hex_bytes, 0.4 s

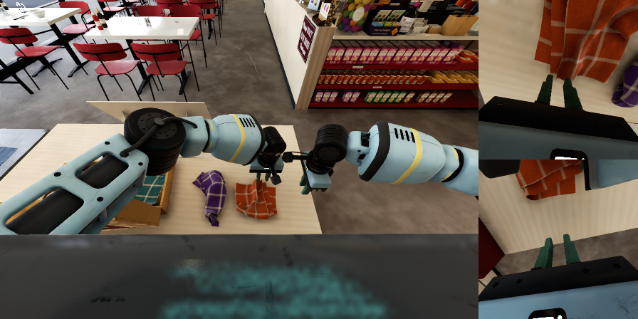R 215 508 287, 0 100 0, 1 0 100, 22. L 90 573 366, 0 100 6, -100 0 0, 22. Base. Head 0 52. Camera 623, 0 78 62, 100 0 0

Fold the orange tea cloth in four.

800800800800800800CDD7F77FC8488007FF823CD3800800800800800
